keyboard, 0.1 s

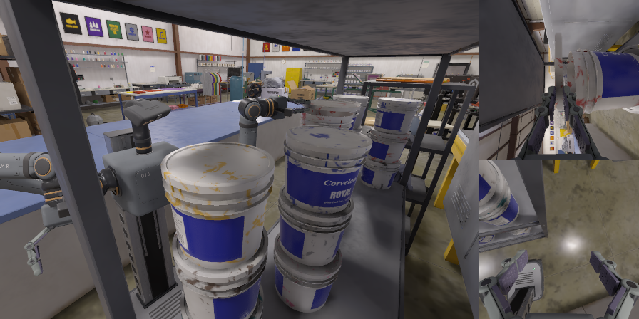R -382 423 377, 20 89 -41, -77 -12 -63, 106. L 248 131 846, 93 0 38, 0 100 0, 12. Camera 1557, 0 39 92, 100 -1 0

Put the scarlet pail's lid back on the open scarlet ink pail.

L> d3 f3 w6 q2 x12
